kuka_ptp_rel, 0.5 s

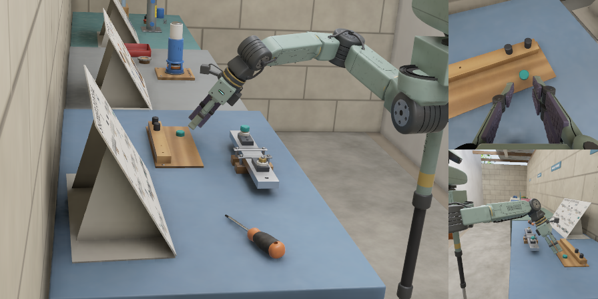R joints 80 103 -82 115 -106 74 62, 764 -203 56, 54 -21 -81, -36 -93 0, 35. Torso joints 582. Base. Camera 1055 1682 681, -18 -92 -35, -98 17 7

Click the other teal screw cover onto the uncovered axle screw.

PTP_REL {A1 0.04, A2 -0.13, A3 -0.28, A4 -0.01, A5 -0.78, A6 -0.44, A7 -0.12}
